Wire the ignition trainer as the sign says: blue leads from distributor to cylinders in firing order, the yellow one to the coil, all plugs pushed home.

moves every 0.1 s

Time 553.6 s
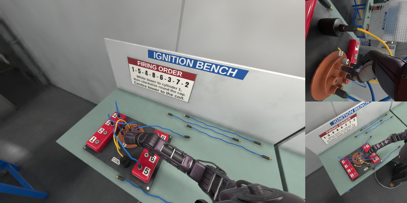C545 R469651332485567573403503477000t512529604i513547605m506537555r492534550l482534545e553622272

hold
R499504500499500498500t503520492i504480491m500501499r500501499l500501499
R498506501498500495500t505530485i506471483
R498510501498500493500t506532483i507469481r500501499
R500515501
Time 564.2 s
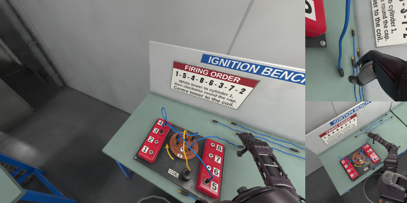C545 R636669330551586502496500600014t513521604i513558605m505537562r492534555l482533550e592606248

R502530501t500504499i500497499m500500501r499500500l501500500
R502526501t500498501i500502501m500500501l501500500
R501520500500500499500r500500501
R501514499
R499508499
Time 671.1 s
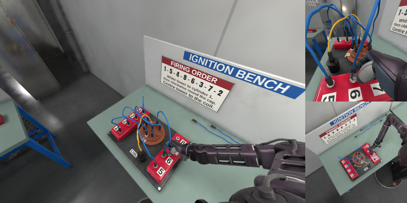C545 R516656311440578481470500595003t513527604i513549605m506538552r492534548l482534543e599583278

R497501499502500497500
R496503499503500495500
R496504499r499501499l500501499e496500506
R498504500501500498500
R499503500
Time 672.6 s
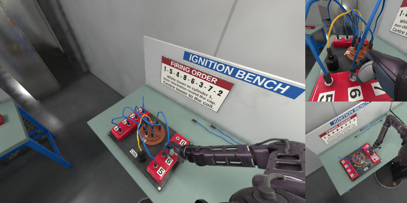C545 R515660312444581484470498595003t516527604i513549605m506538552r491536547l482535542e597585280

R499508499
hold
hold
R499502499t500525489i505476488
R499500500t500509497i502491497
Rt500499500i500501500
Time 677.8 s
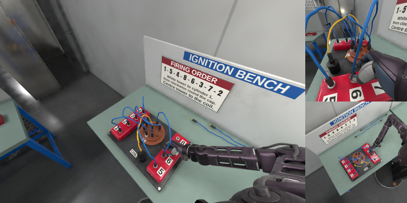C545 R516657311436575481472500596008t513525604i513554605m506537562r492534555l482533550e600585276

R500497498t500504500i500497500
R500499498
R499502499t500504500i500496500
R498503500t500504500i500496500
R498503500500500499500t500504500i500496500
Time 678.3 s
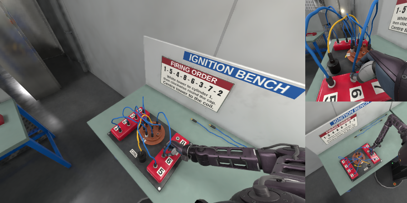C545 R516657311436575481472500596002t513529604i513550605m506537562r492534555l482533550e600585275

R497503500500500497500t500502499i500499499
R496502500499500494500t500507497i501493497m500500499r500500499l500500499e496492517
R497502500t500513495i502488495m500500497r500500497l501500498e496492516
Rt500514495i502487495e498495508
R499502500500500499500m500500497l501500498
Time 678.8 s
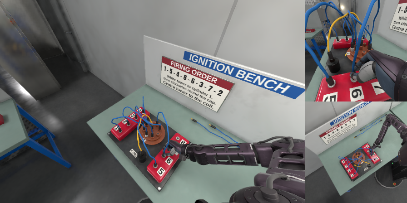C545 R516657311440578481472502596001t513529604i513548604m506537560r492534553l482533548e599583280

Rm500500497r500500498l501500498
R499502499500500499500r500500498
Rm500500497r500500498l500500498
hold
Rt500507498i501494498m500500498r500500498l500500498
R500502500t500506499i501495499r499501499l500501499
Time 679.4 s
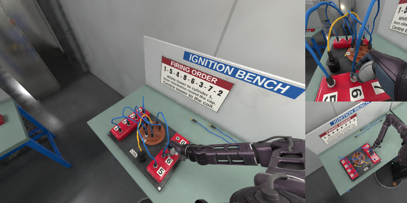C545 R515657311440578481472502596001t514529604i513548604m506537555r492534550l483533545e598583281

R500504501498500500500m500500501r499501500l500501500
R500506501496500501500m500500502r500501502l500501502
R500510501496500501500m499500503l500500502
R501515500r500500502
R501516499t497507497m500500502
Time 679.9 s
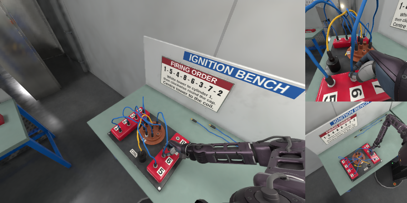C545 R516659312439576478471505596003t517527605i514550605m505537558r492535551l482534547e598584281

R499513499
R498505499t498509497i501491497
R498498499t500510497i501490496
R497494500t500505499i501495499
R497491500t501500500i501500500
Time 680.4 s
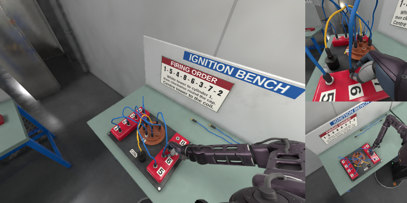C545 R516661311440577478472505596003t512528604i513550605m506537559r492534552l482534547e597585280

R500490501t501497500i500503500
R506491502t502495500i500504500
R512492505t501492500i499509500m500500501r500500501l500500501
R518491507t500494500i499507500m500500502r500500502
R516492507l500499502
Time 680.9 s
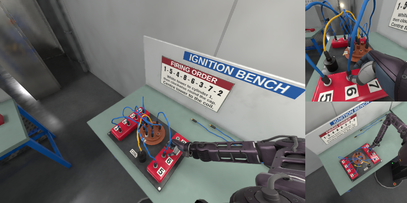C545 R520657313440577478472505596014t513520604i513558605m506537560r492534553l482534547e600580280

R509496503m500500502r500500502l500499502
Rl500500501
R499500500r500500501l501500501
Rr500500501
Rm500500501
hold
R495500498500499501500
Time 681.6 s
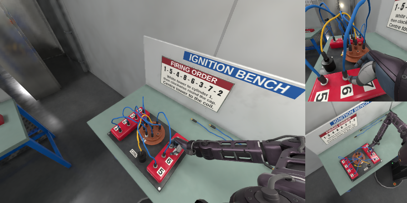C545 R523656314440577478472505596016t513519604i513560605m506537562r492534555l482533550e601579279

R489502496501498504500
R484503494502496506500
R482503492502495507500
R486502494501496506500t499500500
R492501497
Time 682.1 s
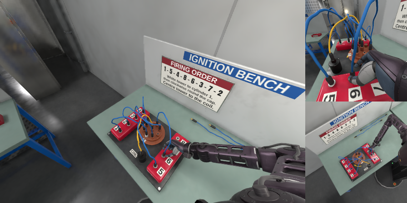C545 R516657312434571476466501594016t513519604i513560605m506537562r492534555l482533550e600586275

hold
hold
R499498499
R500497499t500504500i500495500
R500497499
Rt500504500i500495500
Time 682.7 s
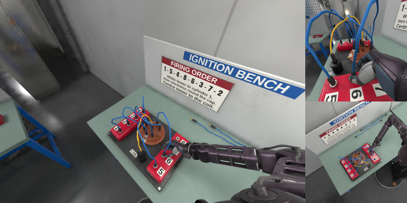C545 R516656311434571475465500594013t512521604i513557605m506537562r492534555l482533550e600586274

Rt500504500i500495500
Ri500495500
Rt500503500i500494500
Rt500504500i501494500
Rt500504500i501494500
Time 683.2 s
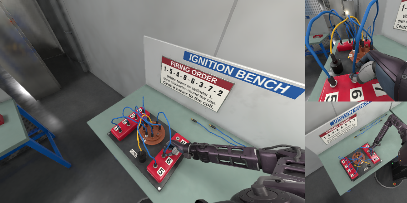C545 R516656311434571475465500594003t513527604i513549606m506537562r492534555l482533550e600586274

Rt500504500i500497500
Rt500504500i500500499
Rt500504499i501493498
Rt501509497i502487496m500500498r500500498l500500499
Rt501514494i503482493m500500497l500500498
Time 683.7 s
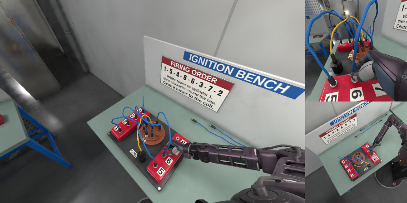C545 R516656311434571475465500594000t513529605i514546606m506537562r492534555l482533550e600586274

Ri503483493r500500498
Rt500509497i501490496m500500497r500500498l501500498
R499501499t499508498i499492497r500500498l500500498
R499502499t500508498m500500497r500500498
R499504500r500500498l500500498
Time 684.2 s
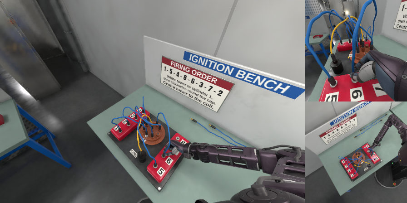C545 R516656311434571475465500594000t513529604i514545606m506537558r492534552l482533546e600586274

R499505500500500499500t501510497i502490496m500500497r500500498
R497505500500500495500t501511497i502488496r500500498l501501498
R495505500500500492500t501512496i502487495m500500498r500501498
R496505501500501493500t501514495i502486494m500501498l500501499
Rt501516495i503485494
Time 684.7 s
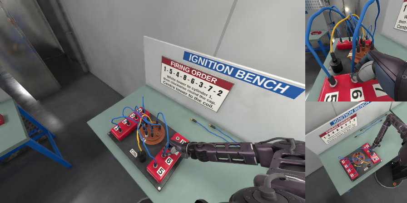C545 R515656312438575476466502594000t513528605i514543605m506537554r492535549l483534544e599583280

R500505500500500498500t501517494i503485493r499501499l500501499
Rl500501499
Rr500501499
hold
hold
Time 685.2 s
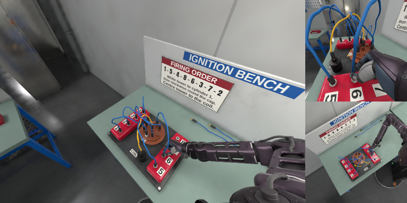C545 R515656312439575476465502594000t513528604i514544605m506538553r492536548l482535543e599583281

R499508501496500498500t502522492i504479490
R499511503493500498500t502523491i504478489m500500501l500500501
R499516503t502524490i504477488r500500501
R500520502t502526489i504476487
R501520500499501498500t501527488i504475486
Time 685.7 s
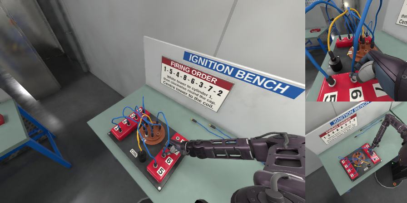C545 R515659313439574471465508593000t515528604i515543605m506538554r492536548l482535544e597582284

Rt501528487i504474485
R499512497t501529487
R499508498i504473484
R499505498t500522491i503481490m500499502r500499501l500499501
R499501498t498509497i500496497m500499505r499500503l501499503
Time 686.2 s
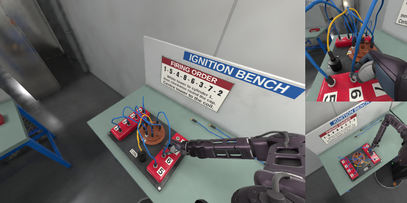C545 R515658313440574471466509594000t515528604i514544605m506537555r492535549l482534545e597581284

R503499500t498492500i498515500r500499504l501498505
R508497504t498490501i498516500m499500505l500499502
R515494508t498488500i498517499m499500504r500500502l500500501
R517492509t499494500i499507500r500500502l500500502
R512494506t500499500i500501500l500500501
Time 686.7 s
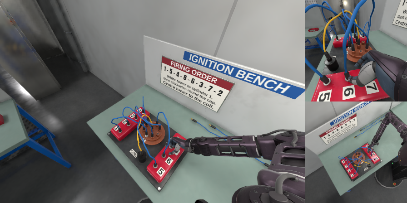C545 R521656315440575471466509594018t512518604i512562605m505537562r492535554l482533549e599578283

Rl500500501
Ri500498500r500499501l500500501
hold
hold
R511493508501504500500
R524487517501510501500
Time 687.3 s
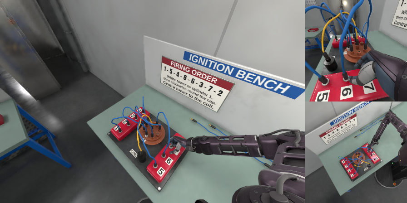C545 R523655316440575472468509594017t513519605i513560605m505537562r492534555l482533550e600576282

R533485523501515502500
R535487524501518502500
R535487524501519502500
R534487524501520502500
R534486523501520502500
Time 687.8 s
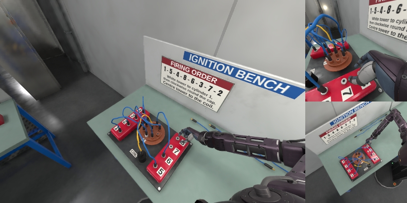C545 R540648329432573492496507600017t513519605i513560605m505537562r492534555l482533550e606573272

R535485522500520501500
R536483522500520501500
R536482523500520500500
R535482525502519499500
R534481527503519497500
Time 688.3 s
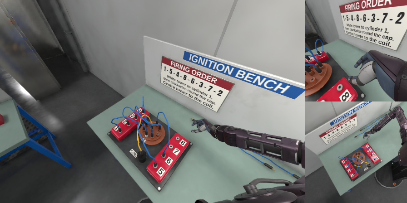C545 R556641339432572513526507596017t513519605i513560605m505537562r492534555l482533550e610567267

R533482528503519497500
R532483529503519496500
R532485528502519496500
R532486528501519496500
R533488527500517497500
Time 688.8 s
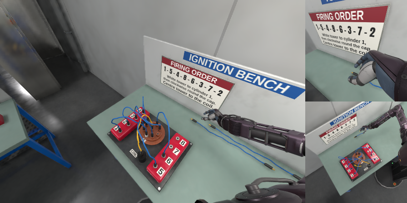C545 R573633354444575536555501584017t513519605i513560605m505537562r492534555l482533550e610564268

R531490525500514498500
R521494516500509498500
hold
hold
R498499500500500500500
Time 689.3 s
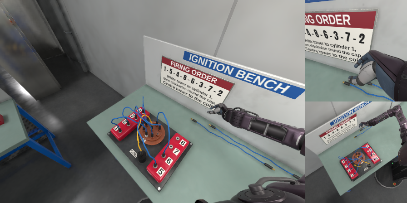C545 R584630362453576544568500573017t513519605i513560605m505537562r492534555l482533550e609565270

hold
hold
hold
R499501499
R499506499e500503502
R499513499e500510502
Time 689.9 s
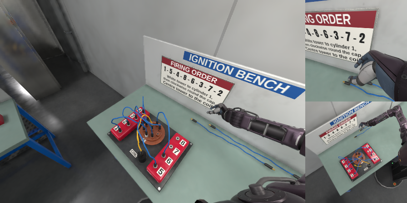C545 R584630362453576544568500573017t513519605i513560605m505537562r492534555l482533550e609565270

R499519500e500519501
R499526500e499525500
R499525500e499525501
R499524499e500523500
R499524499e500524500
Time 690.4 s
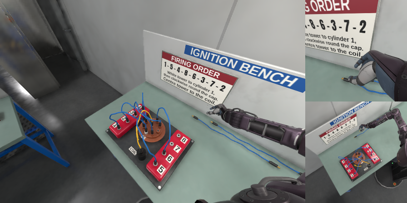C545 R584631362453576544568500573017t513519605i513560605m505537562r492534555l482533550e609565271

R499524499e500524500
R499522500e500523500
R499521500e500523500
R499521500e500523500
R499522499e500523500
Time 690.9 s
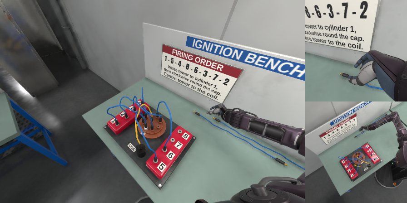C545 R584631362453576544568500573017t513519605i513560605m505537562r492534555l482533550e609565271

R499522499e500523500
R499522499e500522500
R499520500e500521500
R499518500e500520500
R499513500e501516499
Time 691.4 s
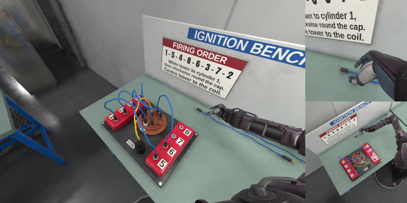C545 R584631362453576544568500573017t513519605i513560605m505537562r492534555l482533550e609565271

hold
hold
hold
hold
hold
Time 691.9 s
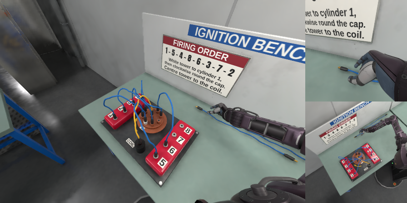C545 R584630362453576544568500573017t513519605i513560605m505537562r492534555l482533550e609565270

R511494499501500501500
R524489499
R538492499501500501500
R544500499
R548507496
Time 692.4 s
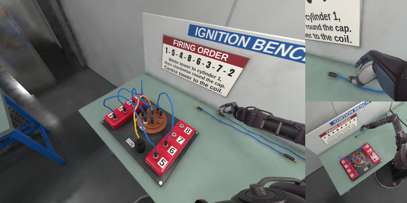C545 R599628362451575545568500573017t513519605i513560605m505537562r492534555l482533550e610560269

R546509493501500500500
R541513491
R533516493
R521518498500501500500
R508516502
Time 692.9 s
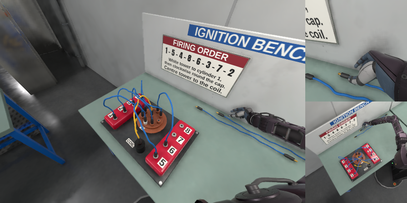C545 R616634360451574545568500573017t513519605i513560605m505537562r492534555l482533550e610565268

R500511503500500500500
hold
hold
R499499499
hold
R496503502t500504500i500498500
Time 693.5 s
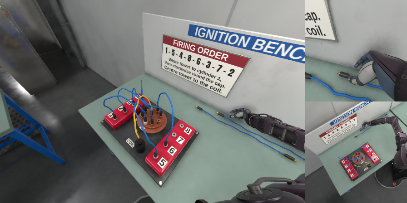C545 R616637361451574545568500573016t513519605i513560605m505537562r492534555l482533550e609568269

R489509509t501512497i501490498m500500499r500500499l501500499
R485515512500501500500t500505499i500496499m501500500r500500501l501500500
R486517512t500497500i500501500m500500501r500500501
R490517508i499504501m500500501
R494514504
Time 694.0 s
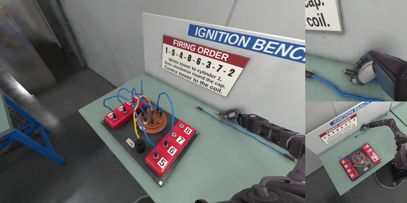C545 R611645365451574546568500573013t513521604i513558605m505537562r492534556l483533550e605574274

R497510501
hold
hold
hold
Rt499504500i500496500
hold
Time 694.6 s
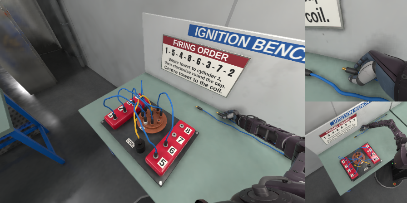C545 R611646366451574546568500573012t513522604i513557605m505537562r492534556l483533550e604577275

Ri500496500
Rt499504500i500496500
Ri500496500
Rt499503500i500495500
Rt499504500i500495500
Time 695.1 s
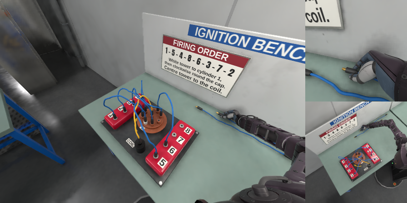C545 R611646366451574546568500573006t513525605i513552606m505537562r492534556l483533550e604577275

Rt500504499i501496499
Rt501513496i502487495m500500498r500500498l500500499
Rt502521491i504480490m500500497l500500498
Rt500514495i502488495r500500497
Rt500510497i502491497m500500497l500500498
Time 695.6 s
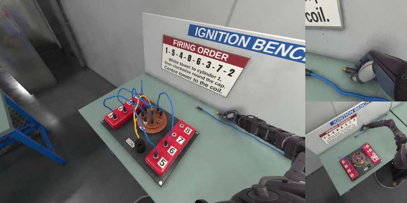C545 R611647365451574546568500573003t514527604i513550605m505537560r492534553l482533548e604577274

R499499500r500500498l500500498
Rm500500497r500500498
Rr500500498l501500498
hold
Rm500500498r500500498l500500498
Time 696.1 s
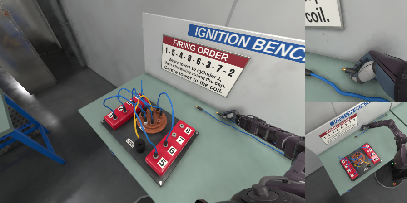C545 R611646366451574546568500573004t513527604i514550605m505537556r492534550l483533545e604577275

hold
hold
R496487500501498499500t501510497m500500498r500501498l500501499
R491476501503495498500
R484471501506490495500
R477475501508486493500
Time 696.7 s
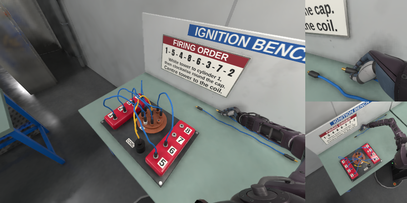C545 R608641366451574546565497576004t513527604i514550605m505537553r492534548l482534544e606573272

R474480501509484491500m500501499r499501499l500501499
R474484500510483491500
R474487497510483492500
R475488495510483492500e500514487
R476488494511483492500
